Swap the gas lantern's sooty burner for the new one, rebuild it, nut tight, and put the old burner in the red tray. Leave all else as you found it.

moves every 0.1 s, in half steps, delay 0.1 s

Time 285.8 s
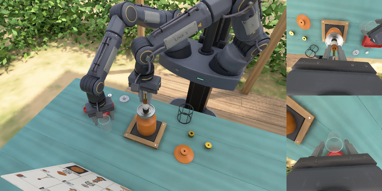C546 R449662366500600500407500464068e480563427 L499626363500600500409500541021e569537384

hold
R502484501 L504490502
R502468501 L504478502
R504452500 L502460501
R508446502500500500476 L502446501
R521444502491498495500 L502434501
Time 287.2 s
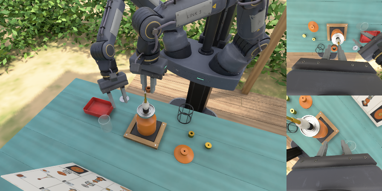C546 R474633368520592467412502453044e480539453 L503604354500600500413500549021e576532383

R586448508468488483500 L537576429500526500500
R571456510474490484500 L534580434499526502500
R551468506481494488500 L531580440499526502500
R529482504489496494500 L530584441498526499500
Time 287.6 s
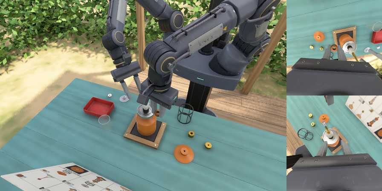C546 R492622370534579449417500444044e479535468 L511622338500600500425499566021e578539371

L529588445498526499500
L527590449499526502500
L526590450499526502500
L525592452500526500500
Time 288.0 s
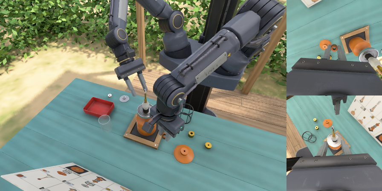C546 R494620370536577447418500443044e478535469 L517640326500600500439500579021e578549363

L523596456500526500500
L521596459500526500500
L521594464499526502500
L516576473497522501500
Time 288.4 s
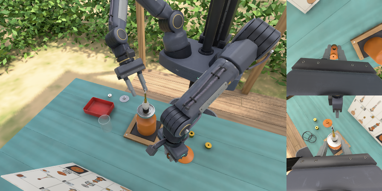C546 R494620370536577447417500444044e478535469 L521661317500600501456499590021e577564355

L512556481497516501500
L505528491
L504508497500502500500
hold
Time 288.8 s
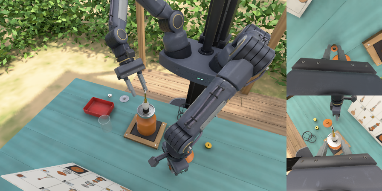C546 R494620370536577447417500444044e478535469 L523671313500600500464500593021e576569353

hold
hold
hold
L499498502
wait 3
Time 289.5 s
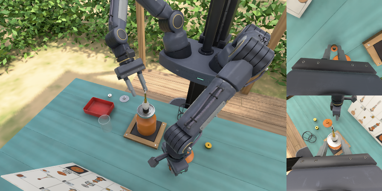C546 R494620370536577447418500443044e478535469 L523671313500600500464500593021e576569353

R507508495 L502502501500500500508
R512520486 L502508501
R517530480 L502514501
R519534476 L502516501
